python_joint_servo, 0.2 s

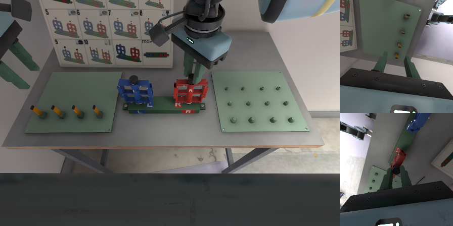R joints 136 22 -100 102 -75 83 -53, 470 -55 142, 0 0 -100, 76 65 0, 21. L joints 130 64 -88 115 -81 99 -39, 448 324 166, 0 1 -100, -100 0 0, 45. Torso joints 382. Base. Head 0 60. Camera 190 0 442, 50 0 -87, 0 -100 0
right.servo_j([2.380, 0.381, -1.753, 1.773, -1.301, 1.450, -0.923])
right.gripper.move(0.021)
left.servo_j([2.275, 1.123, -1.545, 2.004, -1.409, 1.734, -0.673])
left.gripper.move(0.045)
torso.move(0.382)
base.move(0.000, 0.000, 0.000)
head.move(0.001, 1.049)

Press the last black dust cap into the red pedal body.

right.servo_j([2.372, 0.381, -1.758, 1.777, -1.310, 1.442, -0.919])
right.gripper.move(0.000)
head.move(0.003, 1.048)
